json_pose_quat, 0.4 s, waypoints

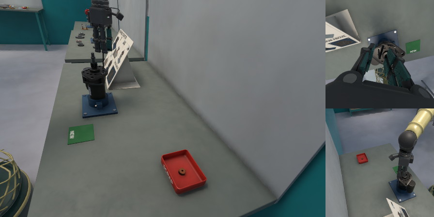R 786 -187 271, -1 0 -100, -66 -75 1, 34. Base. Camera 608 -959 464, 47 70 -53, 86 -50 9
{"arm": {"position": [0.786, -0.187, 0.271], "rotation": [0.003, 0.935, -0.353, -0.006], "gripper": 0.034}, "base": [0.000, 0.000, 0.000]}

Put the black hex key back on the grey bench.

{"arm": {"position": [0.795, -0.172, 0.299], "rotation": [-0.012, 0.968, -0.241, -0.076]}, "base": [0.000, 0.000, 0.001]}
